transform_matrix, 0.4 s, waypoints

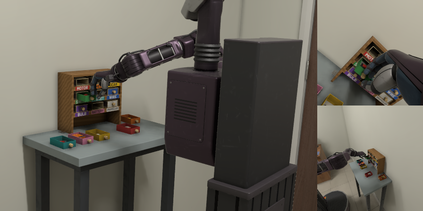R 571 -126 1006, 42 -3 -91, 91 -5 42, 12, tips 13 27 104, 20 52 106, 5 52 106, -8 34 52, -18 33 47. Base. Camera -572 975 1297, 61 -77 -20, -78 -63 5
matrix: 0.060 0.906 0.420 0.571 0.998 -0.051 -0.033 -0.126 -0.008 0.421 -0.907 1.006; gripper: 0.012; thumb: 0.013 0.027 0.104; index: 0.020 0.052 0.106; middle: 0.005 0.052 0.106; ring: -0.008 0.034 0.052; little: -0.018 0.033 0.047
base: 0.000 0.000 0.000

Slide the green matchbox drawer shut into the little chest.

matrix: 0.078 0.836 0.543 0.586 0.997 -0.065 -0.044 -0.125 -0.001 0.545 -0.838 0.984; thumb: 0.013 0.026 0.104; index: 0.021 0.052 0.106; middle: 0.005 0.052 0.105; ring: -0.008 0.034 0.055; little: -0.018 0.033 0.048
